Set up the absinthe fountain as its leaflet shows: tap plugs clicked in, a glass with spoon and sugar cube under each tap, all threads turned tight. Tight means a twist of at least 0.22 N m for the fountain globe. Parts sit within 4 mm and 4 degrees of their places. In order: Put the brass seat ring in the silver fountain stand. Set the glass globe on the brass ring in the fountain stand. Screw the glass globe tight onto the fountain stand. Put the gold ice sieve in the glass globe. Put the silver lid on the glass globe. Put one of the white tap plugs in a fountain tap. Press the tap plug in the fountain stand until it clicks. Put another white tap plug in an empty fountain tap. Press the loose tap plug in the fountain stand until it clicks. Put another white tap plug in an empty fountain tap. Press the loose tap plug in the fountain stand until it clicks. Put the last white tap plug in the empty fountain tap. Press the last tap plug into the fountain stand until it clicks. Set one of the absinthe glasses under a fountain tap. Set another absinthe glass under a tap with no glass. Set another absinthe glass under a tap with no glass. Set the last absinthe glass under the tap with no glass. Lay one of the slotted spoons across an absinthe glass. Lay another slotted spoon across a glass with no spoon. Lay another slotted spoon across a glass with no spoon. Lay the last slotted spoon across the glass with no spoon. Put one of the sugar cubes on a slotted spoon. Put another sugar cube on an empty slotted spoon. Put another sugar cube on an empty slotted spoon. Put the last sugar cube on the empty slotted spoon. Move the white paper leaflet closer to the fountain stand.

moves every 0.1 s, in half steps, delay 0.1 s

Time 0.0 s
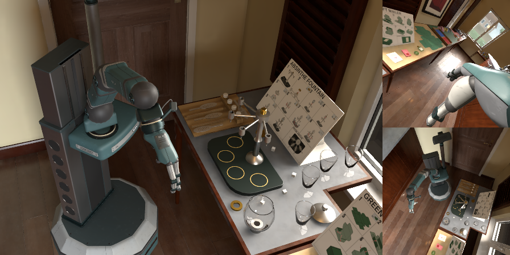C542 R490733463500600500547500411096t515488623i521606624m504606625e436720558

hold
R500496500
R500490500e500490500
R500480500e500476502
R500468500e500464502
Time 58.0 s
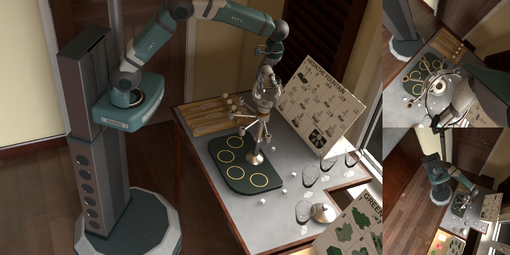C542 R580750587515580442480560577096t515464606i521630607m505630609e495668590

Rt500504505i500495505m499494505
R500500500500502500500
Ri500495504m500494504
R500500500500504500500t500503502i500494504m500494504
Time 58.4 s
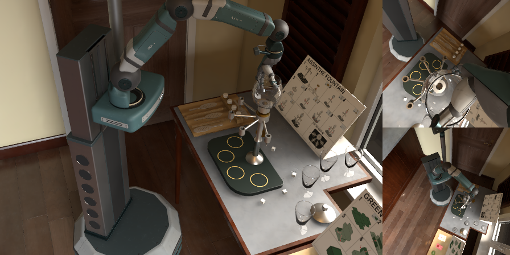C542 R580750587515580442480560577096t515467610i521626610m504626612e495668590

Rt500503502i500494504m500495504
R500500500500504500500t500504503m500496504
R500500500500508500500i500497503m500495504
R502500500500516500500t500503502i500497503m500495504
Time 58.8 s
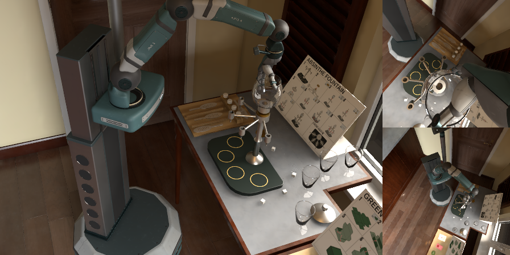C542 R579750587514580441482560578096t515471613i521620615m504620617e495668590

R502500500500526500500t500503501i500496503m500494503
R504500499500548500500t500503502i500494504m500499500
R506500499500570500500t500504502i500499500m500500499
R508500497500590500500i500498501m500498501
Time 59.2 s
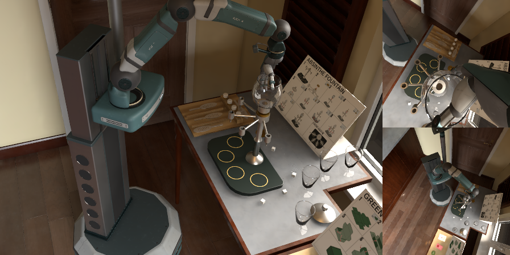C542 R579750588500580440500560580096t515475615i521617618m504617620e497669590

R507502495500604500500t500504502i499495502m500495502
R507500495500608500500t501508503i499491504m500492502
R507500493500608500500t501511504i499488504m500491502
R505502491500608500500i499489504
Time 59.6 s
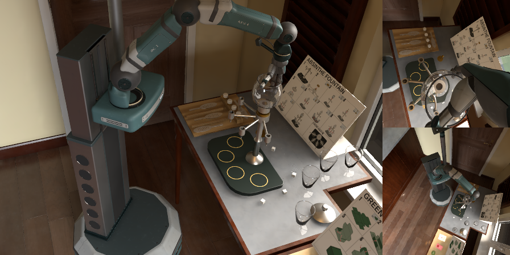C542 R580750588459580456554560559096t515477617i521616618m504617620e501672588

R502502490500610500500t500512505i499489505m500491503
R499500490500610500500
R497502490500608500500t499511504i499489504
R495502491500606500500
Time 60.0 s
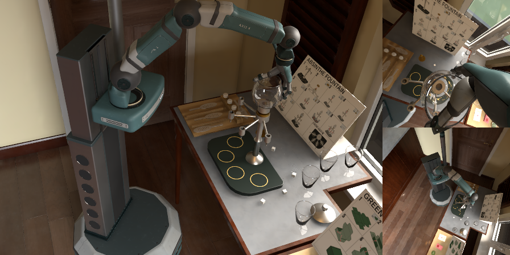C542 R580750588440580500580560499096t516478617i521615619m504616620e501672585

R493502493500608500500
R493502493500606502500
R491502495500606502500
R490502498500604500500
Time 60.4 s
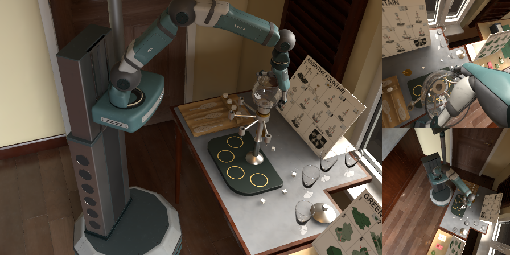C542 R580750588459580544555560442096t515478617i521615619m504616620e497669583

R490502500500602500500
R490502501500602502500
R490502503500600502500
R491502505500598500500
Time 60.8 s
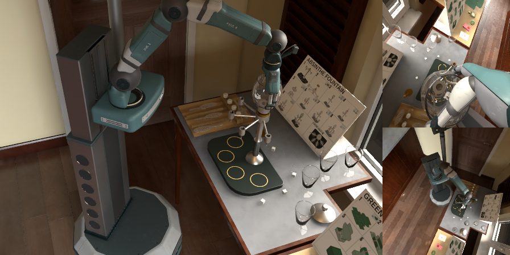C542 R580750587503580560497560420096t515478617i521615619m504616620e491665583

R493502507500598500500
R493502507500596500500
R495502509500596500500
R498502510500594500500
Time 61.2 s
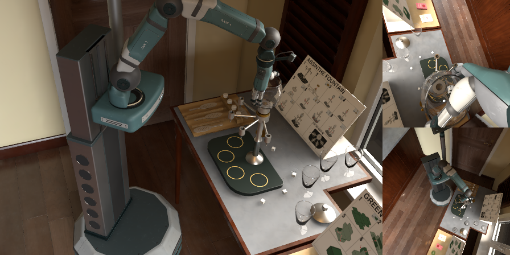C542 R580750587543580543444560443096t515478617i521616619m504616620e487663585

R500502510500588500500t499509503i499488504m502490502
R501502508500556500500
R503502504
hold
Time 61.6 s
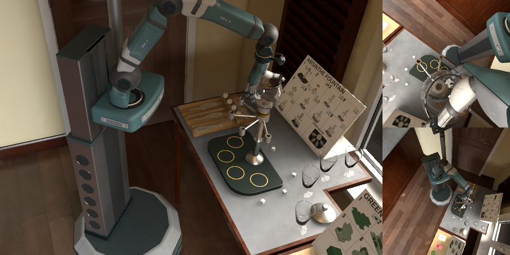C542 R580750587559580511421560485096t516478617i522615619m505616620e487663587

hold
R502500500500500500500
hold
hold
hold
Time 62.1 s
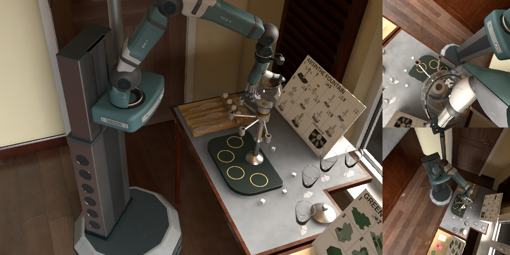C542 R579750587559580510421560486096t515478617i522615619m505616620e487663587

R500500500500500500500
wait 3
R502502500500498500500t497506503i499492503m500493502
R504502501500492498500t500502501i500498501m500498501
R504502499500476498500t498499499i500501499m500501499
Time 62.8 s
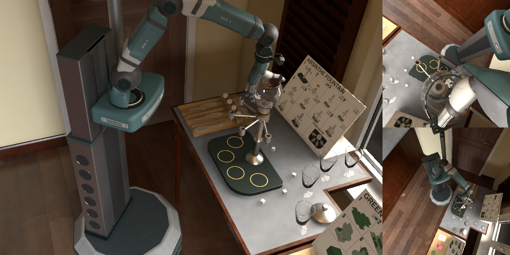C542 R579750587559580511421560485096t515477617i522615619m504616620e487663587

R506502497500456500500t503497498i500503497m500503497
R506502497500432500500t500495497i500505496m500506495
R505500495500414500500t499494496i499506495m500507494
R505500495500408500500t499496497i499504497m500505496
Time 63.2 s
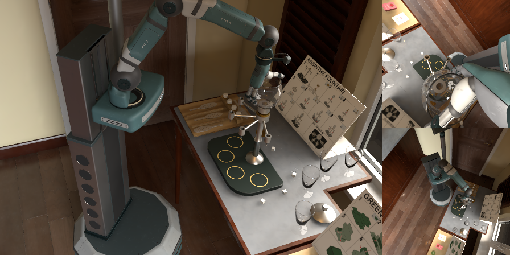C542 R580751587550580533434560456096t516473615i522620615m504621616e487663586

R505500495500406500500t500499499i499501499m500501499
R508500497500404498500
R508498499500404498500
R506500501500402500500
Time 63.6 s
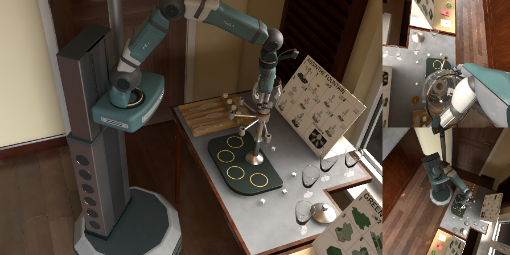C542 R580751587515580558480560423096t515471613i521622613m504624614e489664584

R507500503500402500500
R507500503500400500500
R507500503500398500500
R505500505500398500500
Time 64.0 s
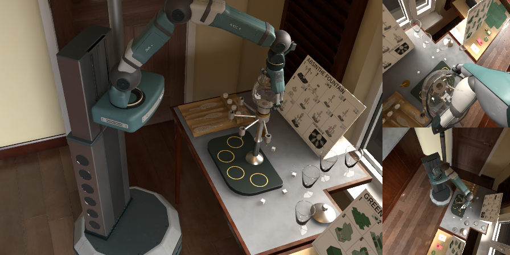C542 R580751588471580553538560430096t515471613i521622613m504623614e494667583

R505500507500396500500
R503500508500396498500
R501500508500396500500
R499500508500394500500
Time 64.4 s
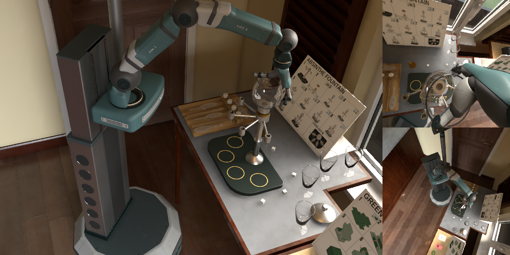C542 R580751588442580517577560478096t515471613i521622613m504623614e500671584

R497500509500392500500
R495500507500392500500
R495500505500394500500
R493500505500394500500
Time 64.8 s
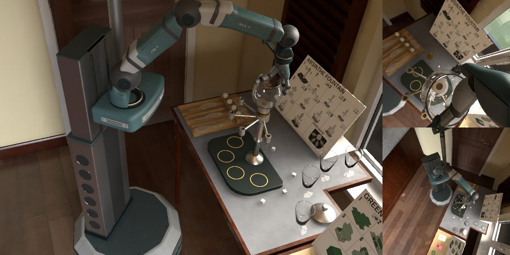C542 R579751588449580469569560541096t515471613i521622613m504623614e502673587

R493498505500394500500
R492498503500394500500
R492500499500394500500
R491500497500396500500
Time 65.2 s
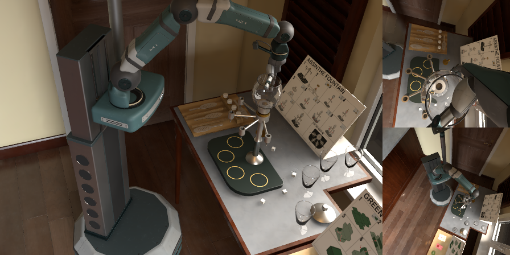C542 R579751588487580441518560578096t515471613i521622613m504623614e499671589

R491500497500398500500
R491500497500398502500
R493500495500400502500
R495500495500400500500
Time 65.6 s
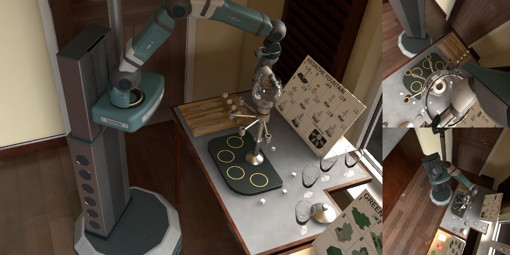C542 R579751587532580449458560568096t515471613i521622613m504623614e494667590

R497498492500402500500
R497500492500404500500
R499500494500410500500
R499500496500444500500
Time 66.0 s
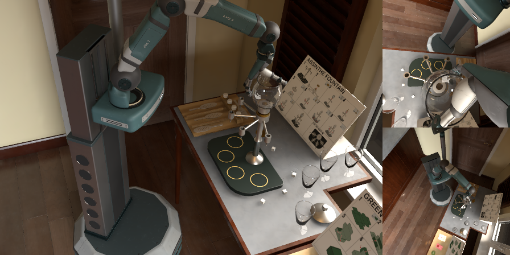C542 R580751587558580484423560522096t515471613i521622613m504623614e489664588

hold
hold
hold
Rt500505503i500496503m500495504
R500500500500502500500
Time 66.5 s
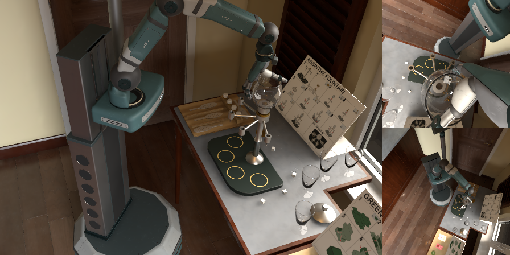C542 R580751587560580493421560509096t515471613i521622613m504623614e487663588

R500500500500504500500i500496503m500495504
R500500500500508500500i500496503m500494503
R500500500500516500500t500496498i500501500m500494504
R502500502500524500500t501500500i500499500m500498500
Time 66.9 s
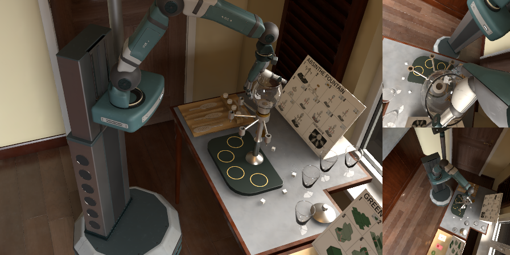C542 R580751587560580491421560512096t515475616i521618616m504618619e488663588

R503500504500544500500t500507503i500495502m500496500
R505500505500566500500t500515506i500490503m500494500
R505500505500584500500t500514506i500490504m500493502
R505502505500596500500t500514505i499488505m499490503
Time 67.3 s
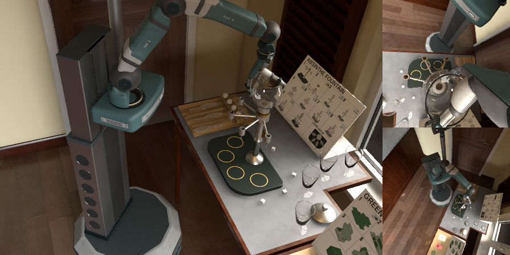C542 R580751587553580472429560536096t515477617i521617617m505617619e490664589

R507502505500602500500
R509502503500604498500t501514505
R510502502500606498500
R510502500500608500500
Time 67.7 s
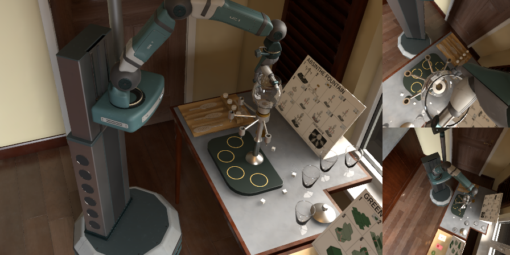C542 R579751588520580443473560575096t515478617i521616618m504616619e495667590

R510502497500608500500
R509502495500608498500
R507502493500610498500
R507502491500610500500
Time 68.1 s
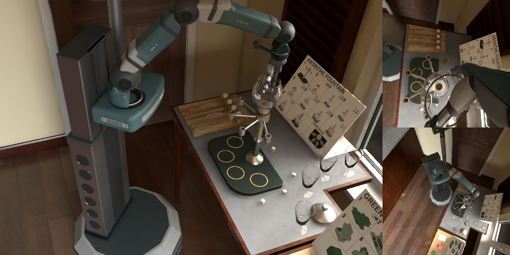C542 R580751588473580446536560571096t516478617i520616618m504616619e500672589

R505502491500610500500t499513504i500489504
R502502490500612500500
R500502490500612500500
R499502490500610502500
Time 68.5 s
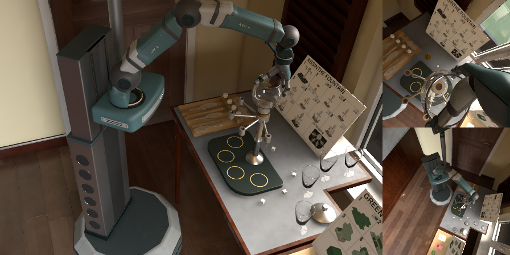C542 R580751588442580485578560520096t515478617i521616618m504616620e502673586

R497502490500610502500
R495502491500610502500
R493502491500608502500t500512504m501490503
R493502493500608502500
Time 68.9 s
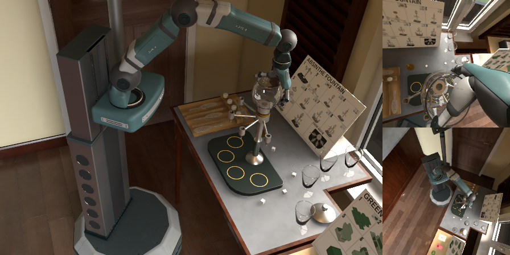C542 R580751588450580533567560456096t515479617i521616618m504616620e499670584

R491502495500606502500
R491502497500604502500
R490502500500602502500
R490502501500600502500
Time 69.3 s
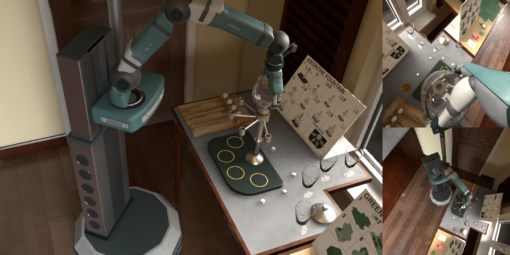C542 R580751587490580559515560421096t514479617i521616618m505616620e493666583

R492502503500600502500
R493502505500600500500
R493502507500598500500
R495502509500598500500t501511504m499489502
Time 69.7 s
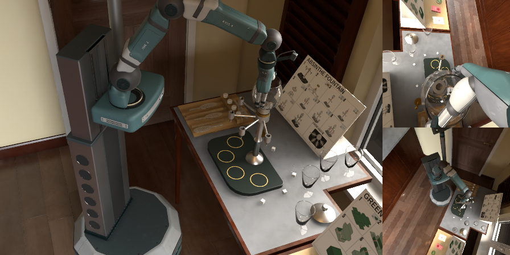C542 R580751587533580550456560433096t515479617i521616618m505616620e488663585

R497502509500598500500
R499502508500590498500
R501502506500556498500
hold
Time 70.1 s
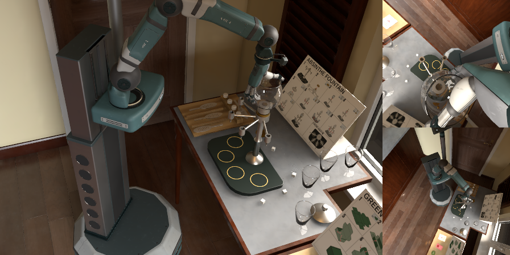C542 R580751587558580516423560479096t516478617i521616618m504616620e487663587

hold
hold
R500500500500500500500
hold
hold
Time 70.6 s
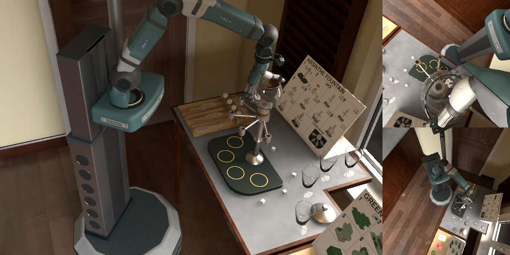C542 R579751587559580511421560486096t516478617i521615618m504615620e487663587

hold
R504502499500498498500t499507503i500494503m500494502
R504502499500494498500t500501500i500499500m500499500
R504502499500478498500t500499499i500501499m500502499
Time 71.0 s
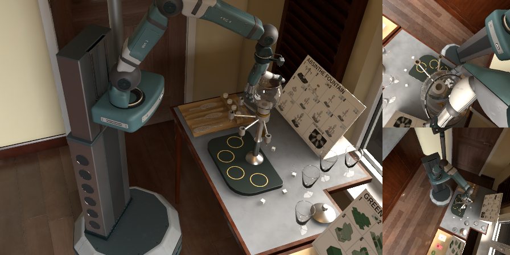C542 R579751587559580511421560485096t516478617i520616618m504616620e487663587

R506502497500456498500t501496498i500503497m500503497
R505502495500432500500t499494496i500505496m500505495
R505500495500414500500t499494496i501505496m500505495
R505500495500408500500t498497497i501503498m500504497
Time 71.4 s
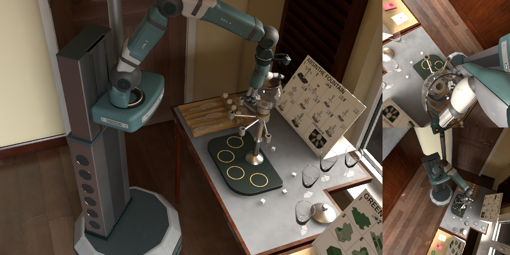C542 R580751587550580534433560456096t516473615i520621614m504620616e487663586

R505500495500406498500t499499499i501501500m500501500
R508500497500404498500
R508498499500404500500i500499501
R508500501500402500500
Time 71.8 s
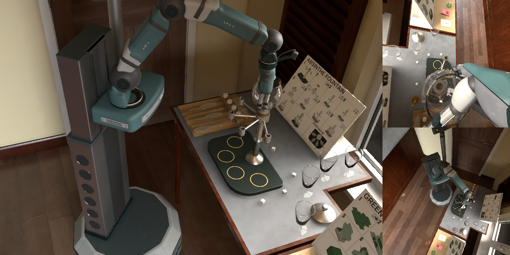C542 R580751587515580558480560423096t515471613i521623613m504623615e489664584

R509500503500402500500
R507500503500400500500
R505500505500400498500
R505500505500398500500
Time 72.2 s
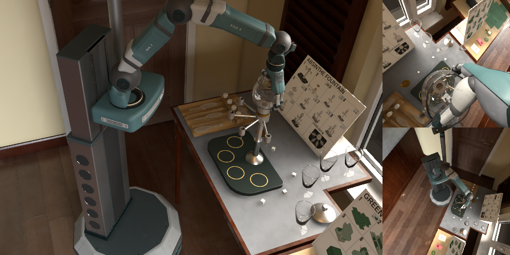C542 R580751588471580553538560430096t515471613i521622614m504623615e495668583

R503500506500396500500
R503500508500396500500
R501500508500394500500
R499500508500394500500
